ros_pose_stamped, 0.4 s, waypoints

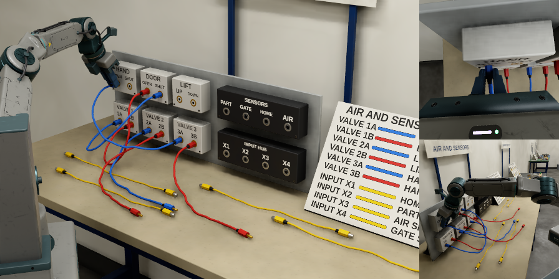R 774 -287 207, 32 -39 -86, -79 -62 -1, 13. Base. Camera -1398 -141 847, 91 -19 -36, -21 -98 -1
pose: {position: {x: 0.7745, y: -0.2874, z: 0.2071}, orientation: {x: 0.868, y: -0.423, z: 0.236, w: 0.112}}
gripper: {position: 0.0135}
base: {forward: 0.0000, left: 0.0000, turn_left: 0.000}

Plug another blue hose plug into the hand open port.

pose: {position: {x: 0.7739, y: -0.2860, z: 0.2069}, orientation: {x: 0.868, y: -0.422, z: 0.233, w: 0.115}}
gripper: {position: 0.0245}
base: {forward: -0.0001, left: 0.0000, turn_left: 0.000}
